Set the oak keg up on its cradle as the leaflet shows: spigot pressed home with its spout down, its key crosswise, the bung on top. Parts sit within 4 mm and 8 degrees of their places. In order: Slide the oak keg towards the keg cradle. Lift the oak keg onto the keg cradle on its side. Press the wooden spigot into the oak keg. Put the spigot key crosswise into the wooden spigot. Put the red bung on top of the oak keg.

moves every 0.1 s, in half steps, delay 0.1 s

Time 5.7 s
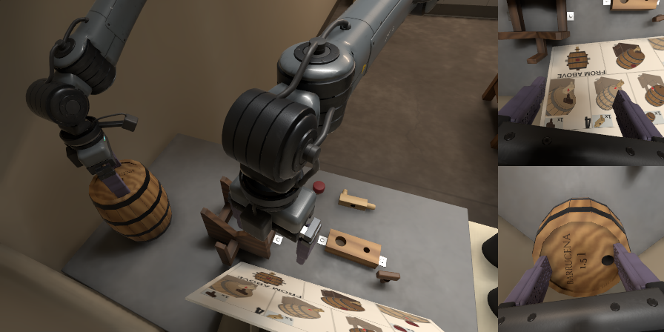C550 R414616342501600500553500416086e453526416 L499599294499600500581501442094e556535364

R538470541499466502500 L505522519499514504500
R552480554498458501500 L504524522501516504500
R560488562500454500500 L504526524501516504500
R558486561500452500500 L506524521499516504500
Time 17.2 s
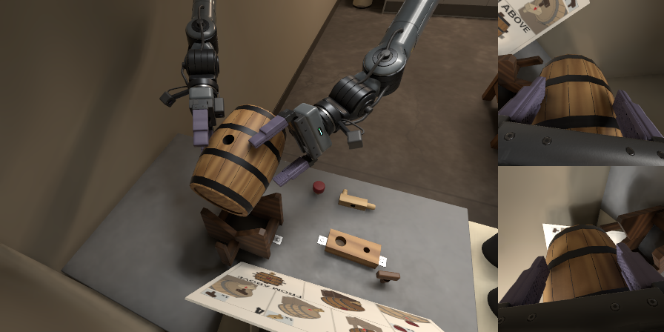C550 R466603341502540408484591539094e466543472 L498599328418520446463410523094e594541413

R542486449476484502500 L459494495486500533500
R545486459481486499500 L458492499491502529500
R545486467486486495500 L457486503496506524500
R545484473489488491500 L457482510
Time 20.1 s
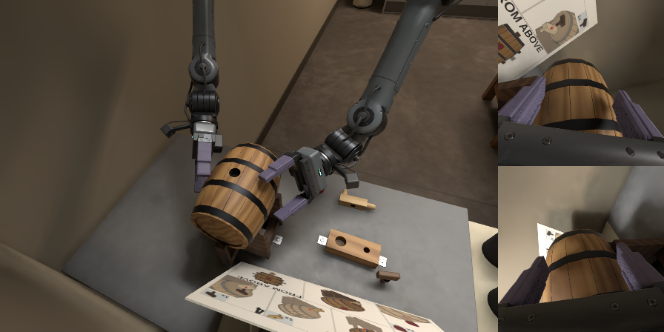C550 R462617334502528404469592526094e466543456 L499616322420501440474409533094e583544393

L499498498500500500500
L500500500
L502500501
L513500501
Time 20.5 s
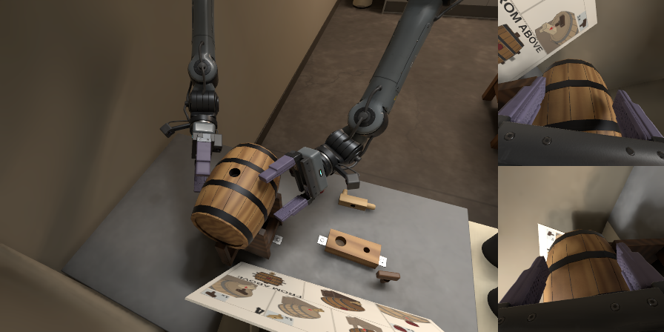C550 R462617334502528404470592526094e465543456 L499616321420501440474409533094e583544393

R499500502 L526496497504498499500
R499500502 L550488495509496495500
R499500504 L573478493516496491460e559490563
R499500504 L590468488526492489460e567482579
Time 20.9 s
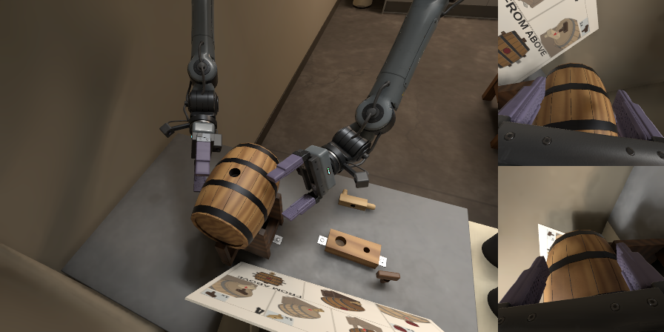C550 R461617335502528404470592526094e465543457 L505614321421505439472409529094e588544398

R497500503 L598460486532490487460e570474581
R497498503 L605460488538486486500
R499498502 L606462488539482485462
R497500505 L609468491543478482500
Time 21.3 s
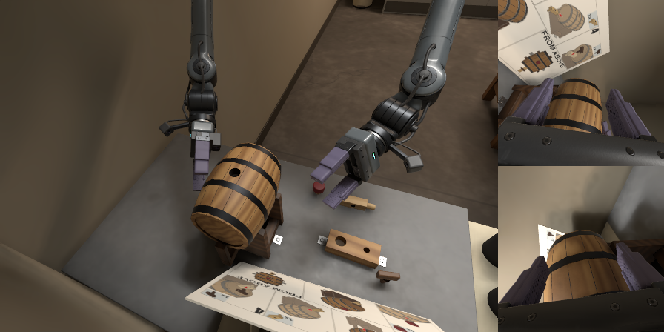C550 R461617335502528404470592526094e465543458 L527607318427528437461408504067e603538415

R497498503 L612474494546476479500
R497498503 L616482501548470477500e534472534
R499498502 L618492505549466476500e523478523
R497498505 L611504513551460474500
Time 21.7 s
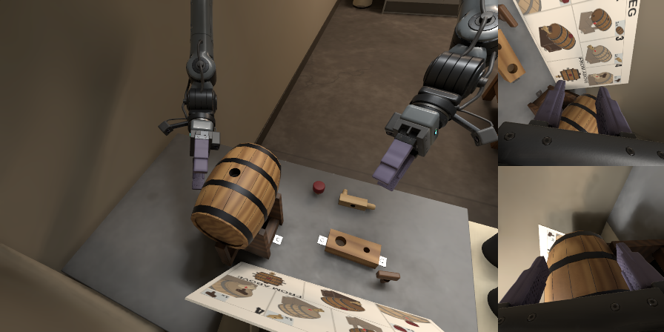C550 R461617336502528404470592526094e464543459 L552601317447560440451421465043e613531425

R497498503 L606512517550456470500
R495500504 L591524523549454466500
R497500503 L576534527546452465500
R497500505 L556542530539450462500
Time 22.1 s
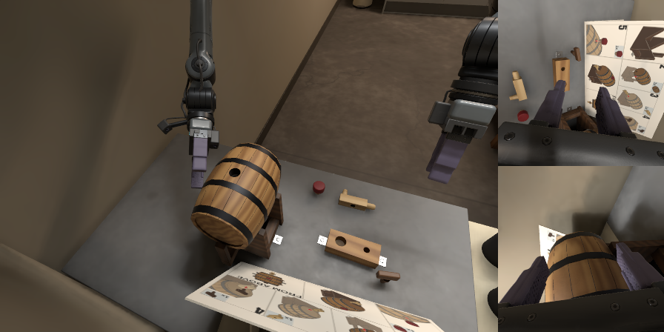C550 R460616337502528404470592526094e464543459 L578604322486590460457458420043e614531424

R497500505 L537550536537450461500
R497500505 L517556539535450459500
L503554534529454461500
R498498501 L501542527520466468500
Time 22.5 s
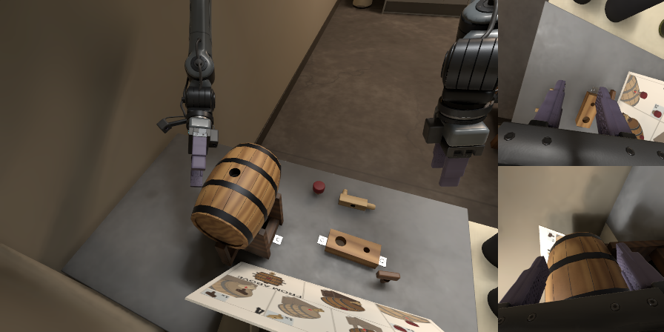C550 R459616338502528404470592526094e464543460 L585613329520597484481488403043e617533413

R499498502 L497528519513478478500
L496516509508490490500
L499506502
hold
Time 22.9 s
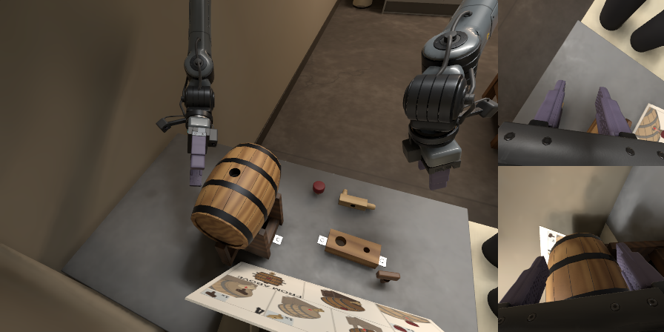C550 R459616338502528404470592526094e463543461 L585620333538593500499500400043e617536399

L500500500500500500500
B499500499
B495498491
B488495476
R499502504 B480492459
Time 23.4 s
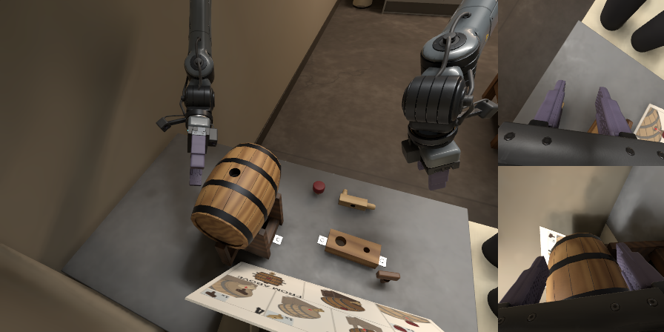C550 R458616340501528404470592526094e464543462 L584620333538592499498500400043e616536399

B474489446
B470488438
B468488435
B469488438
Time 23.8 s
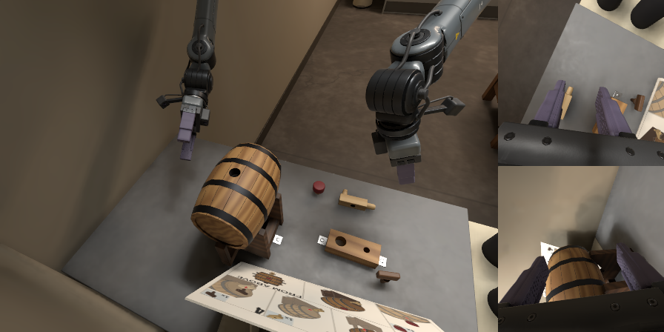C550 R447616364486528405474592531094e471543484 L570620338537593494483500402043e612536398

B473489446
B480492458
B488495473
hold
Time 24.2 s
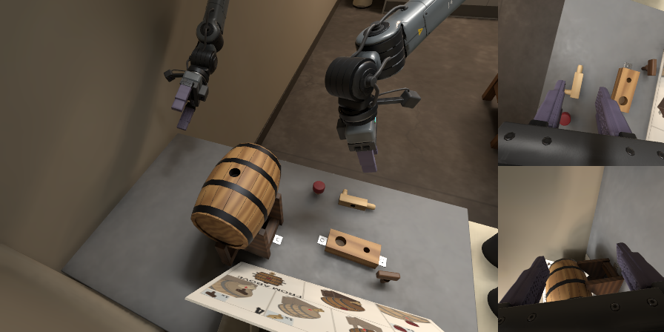C550 R439616395469528409480592535094e485543509 L556620347536592487465500406043e607536398

hold
hold
hold
hold
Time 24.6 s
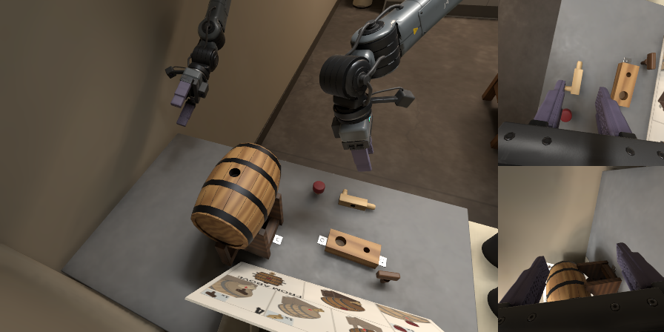C550 R438616395469528409480592535094e485543508 L555620346536592487465500406043e607536398

hold
hold
R500504500 L500504500
R500514500e500514500 L500514500e500514500
R500528500e501530502 L500528500e500530500
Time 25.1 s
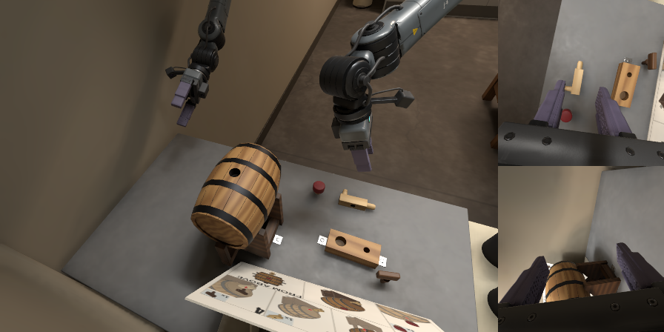C550 R438617395469528409480592535094e485544508 L555621347536593487465500406043e607537398

R501540502e500540500 L501540502e500540500
R500548500e498540492 L500548500e498542499
R499548498e498540492 L499548498e498542499
R499542498e499540498 L499542498e500540500
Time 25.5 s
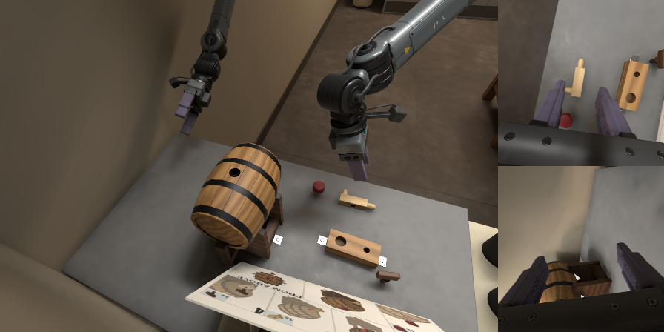C550 R439628395469528409480592535094e485553507 L555631347536592487465500406043e607546398

R499542502e499540498 L501542502e500540500
R501538502e501540502 L501538502e501540502
R500538500e500540500 L500538500e500540500
R500540500e500540500 L500538500e502538499
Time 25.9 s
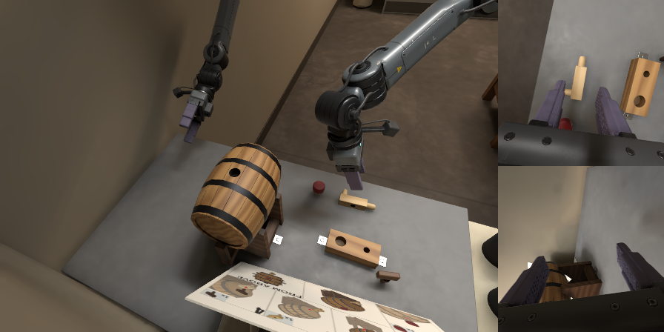C550 R439635395469528409480592535094e485560507 L555639347535593487465500406043e607553398

R500538500e500540500 L502538499e502540499
R500538500e500540500 L502540499e500540500
R500540500e500540500 L500540500e500540500
R500534500e501540504 L498534501e502540499
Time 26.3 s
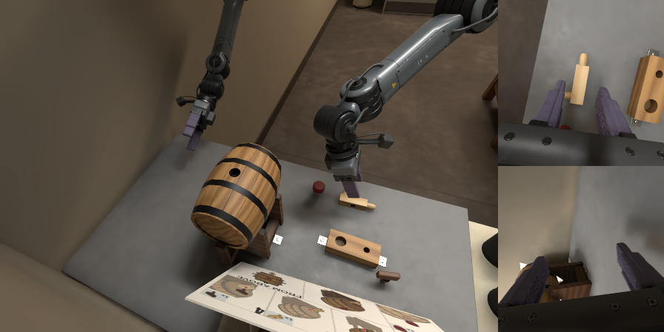C550 R438644395469528409480592535094e485568507 L555648347536592487465500406043e607561398

R500524500e501538512 L500522500e504536501
L500510500e504518501
Le500504500
hold
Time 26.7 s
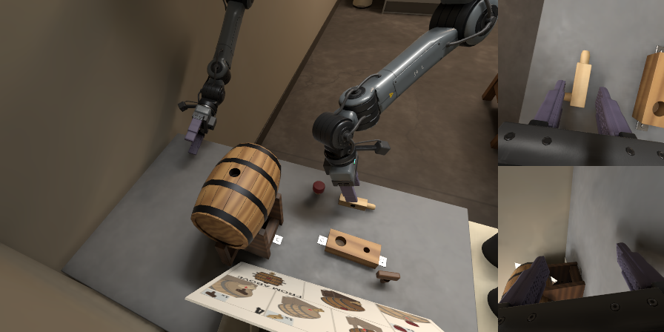C550 R438648396469528409480592535094e485576509 L555652347536592487465500407043e608568398

R499502498
L501502502
L502504499
L506520498499500498500
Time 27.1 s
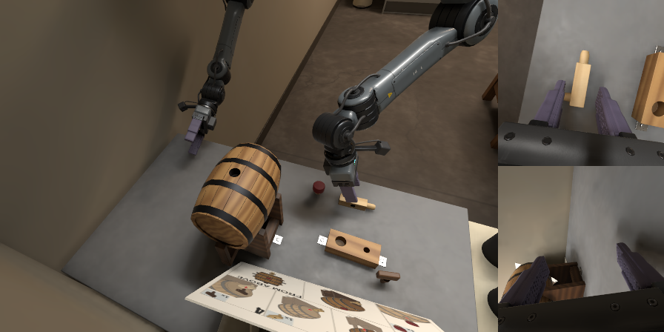C550 R438649395469528409480592535094e485575509 L555652347536593487465500406043e607568398

L512538499497500497500
L516544498
L517542495499500498460
L511532495500500500460
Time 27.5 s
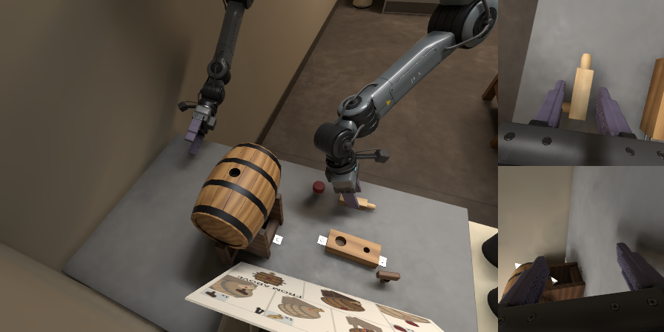C550 R439649395469528409480592535094e485575509 L559662346538591486465500406043e606569396

L505518496501500502460
L504508499
hold
L502500499499500498467
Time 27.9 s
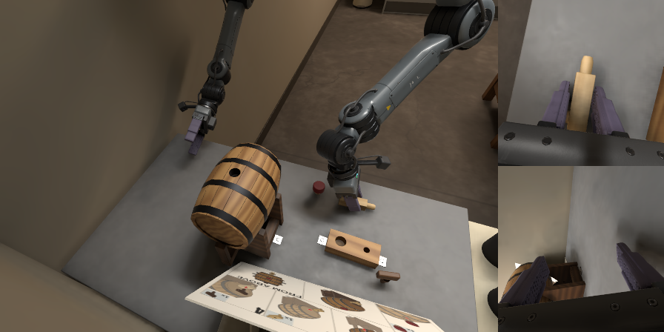C550 R438649395469528409480592535094e485575509 L559664346537592486465500406025e605569397

hold
L500500500500500500500
hold
hold
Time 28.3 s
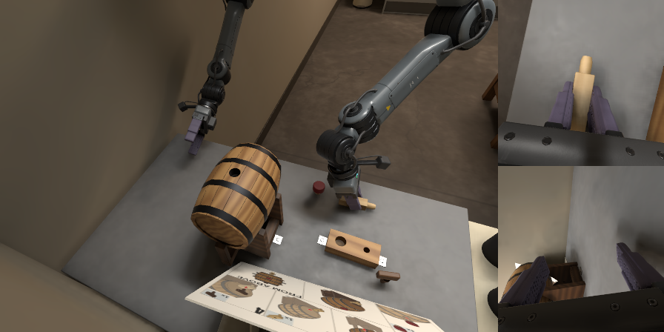C550 R438649395469528409480592535094e485575509 L559664346537592486465500406023e605569397

hold
L504478501
L505456505501502502500
L493464512501506510500
L472480526503514520500
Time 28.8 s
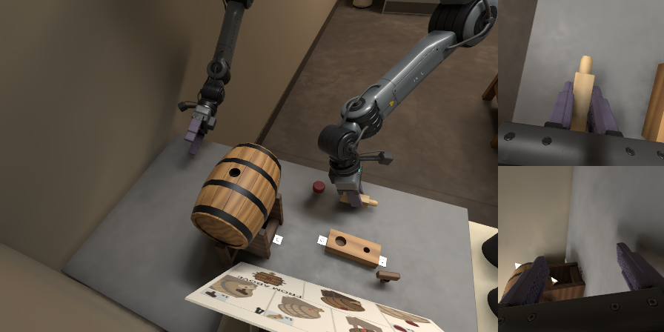C550 R438649395469528409480592535094e485575509 L560659346537592486464500407023e608568398

L444480544505526534500
L423472558505536548500
L409466562501542556500
L400464558498544561500
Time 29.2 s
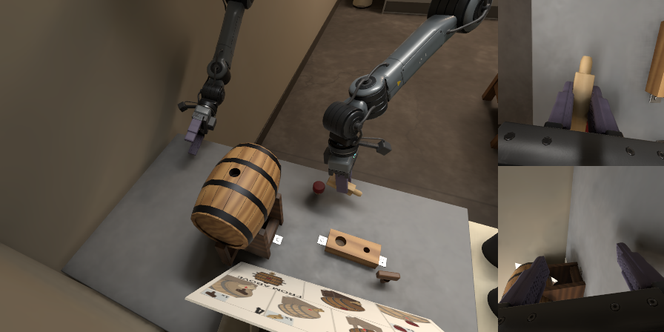C550 R438649395469528409480592535094e485575509 L549654355510598485448492415023e611566414

L395462549494544562500
L394464545490544563500
L396464539486542564500
L401466531482542563500
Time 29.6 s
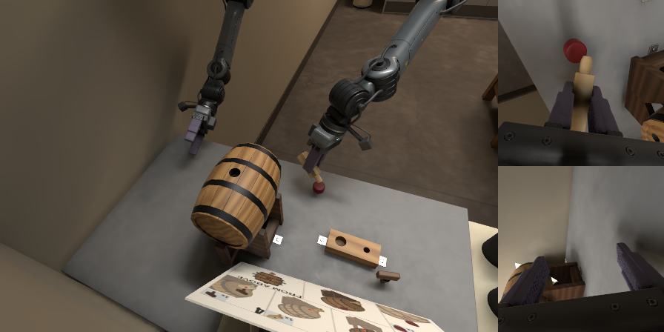C550 R438649395469528409480592535094e485575509 L526645366460590485434460437023e610563429

L409468523478538564500
L418470512474534565500e495514466
L434474501472532566500e485520454
L448476493470528564500
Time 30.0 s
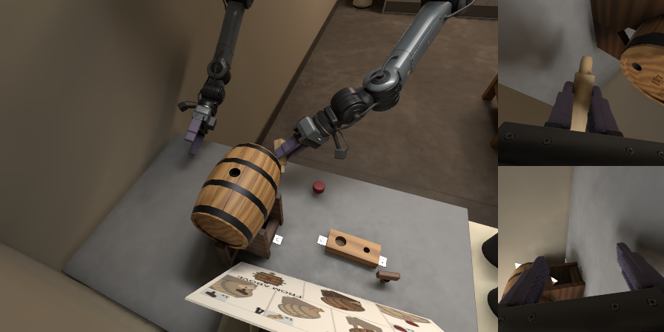C550 R439649395469528409480592535094e485576509 L504637372416553491452418469023e610566422

L465480485469522562500
L480486479470518558500
L492490479477512546500
L500492484485506529500
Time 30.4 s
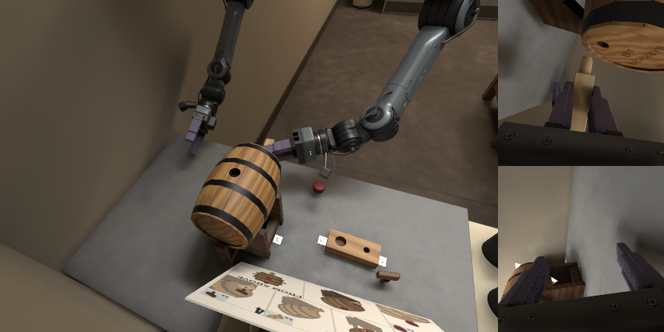C550 R438649395469528409480592535094e485576509 L497634369401514498486401492023e605570408

L500496494494504514500
hold
L500500500500500500500
hold
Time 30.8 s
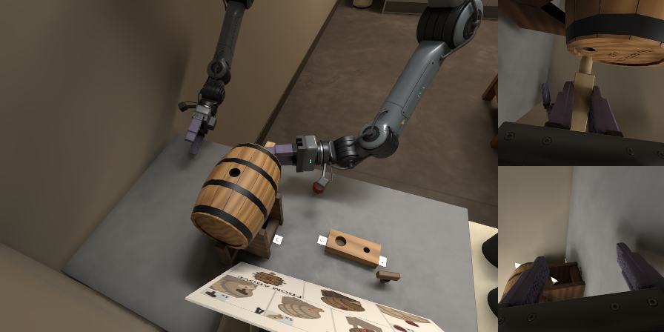C550 R438649395469528409480592535094e485576509 L497633367400500501500400499023e602571400

L499502498
L496502495
L494500491498498501500
L492498488
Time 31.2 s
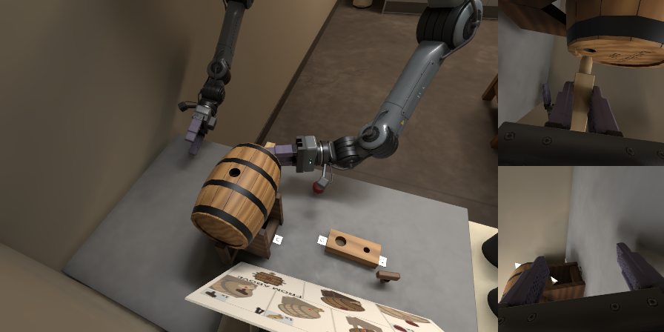C550 R438649395469528409480592535094e485576509 L497633366400500501500400499023e602571400

L492500486
L493500481
L492498479
L492500479
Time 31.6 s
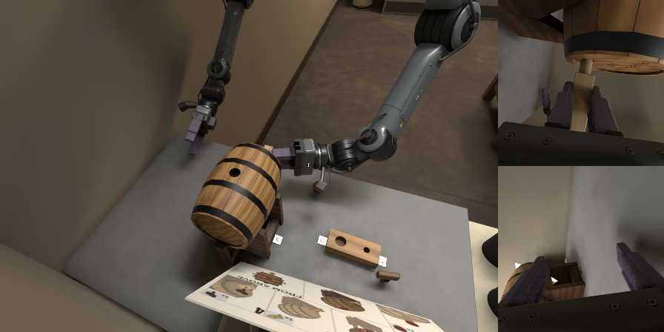C550 R438649395469528409480592535094e485576509 L495633363400500500500400500023e600571397

L492500479
L492498479498498501500
L492496479498496501500
L488492470496492501500
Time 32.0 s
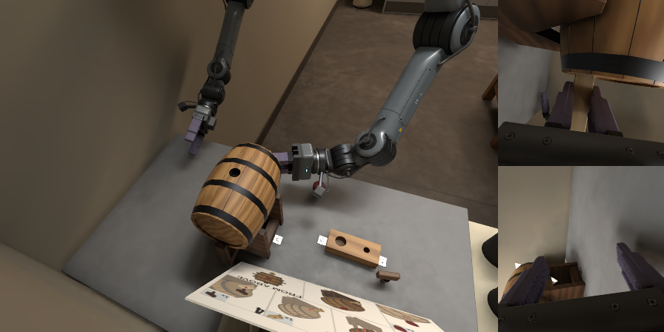C550 R439649396469528409480592535094e485576509 L494633360400500501500400500023e598572395

L485490461494490502500
L487488466
hold
hold
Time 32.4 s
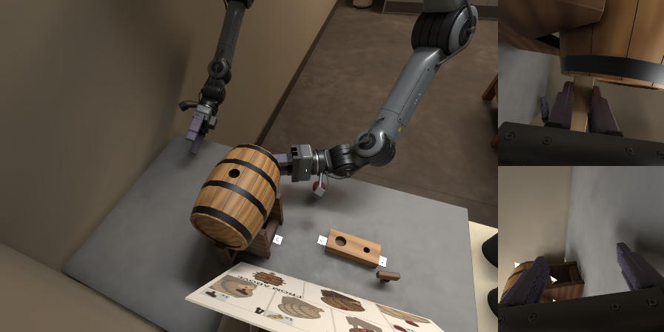C550 R439649396469528409480592535094e485576509 L493633358400500498500400501024e598572395

hold
hold
L493492481498498501500
L495496489500500500500
L499498498500502500500
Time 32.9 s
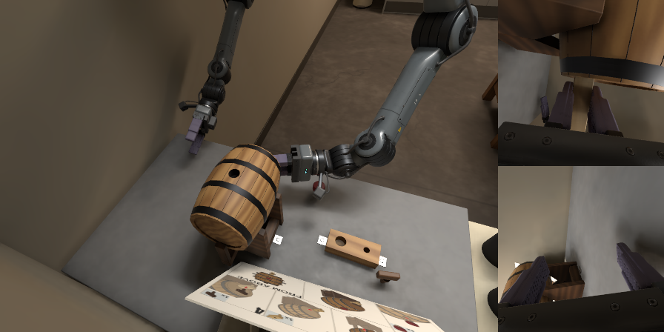C550 R439649396469528409480592535094e485576509 L493633358400500499500400501023e598572395

L504502505502504499500
L502502508
hold
hold
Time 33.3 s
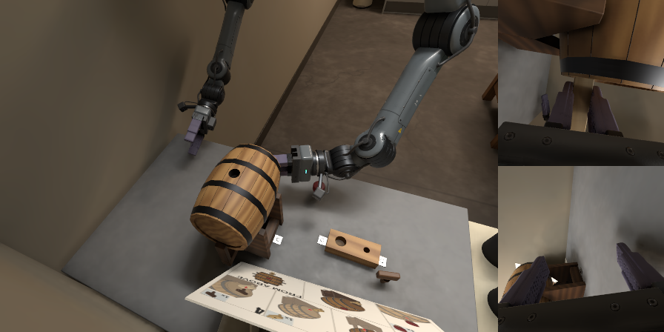C550 R438649395469528409480592535094e485576509 L493633358400500500500400501023e598572395

L501500504
L501500502502502499514
hold
hold
hold
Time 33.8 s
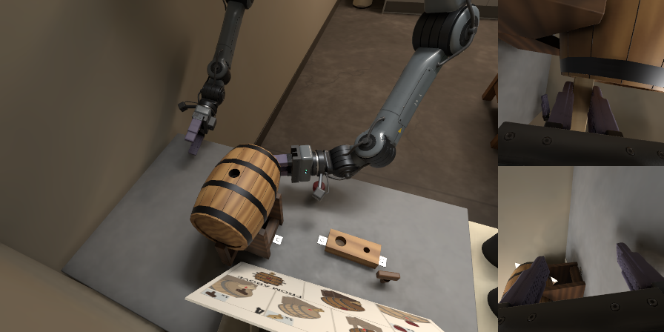C550 R438649395469528409480592535094e485576509 L493633358400500500500400501023e598572395

hold
hold
L500500500500500500500
hold
hold
